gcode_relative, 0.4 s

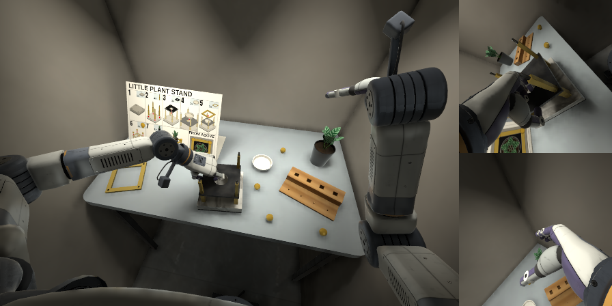R 598 -201 1232, 74 34 -57, 42 -91 0, 96, tips 15 -12 123, 21 106 124, 4 106 125, -13 107 122, -28 104 102. L 489 163 903, 18 0 -98, -11 99 -2, 23, tips 16 -20 107, 16 -73 108, 6 -44 65, -10 -41 58, -19 -36 59. Base. Camera 127 15 1480, 65 13 -75, 19 -98 0

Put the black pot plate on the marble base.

T2 G91 G1 X1.1 Y0.0 Z0.1 A0.0 B0.0 C0.0 S31.7
T2 M100 (thumb) -2.7 22.3 6.3
T2 M100 (index) -3.3 -21.7 7.1
T2 M100 (middle) 0.0 0.0 2.0
T2 M100 (ring) 0.1 0.0 1.6
T2 M100 (little) -1.7 -0.6 -0.3
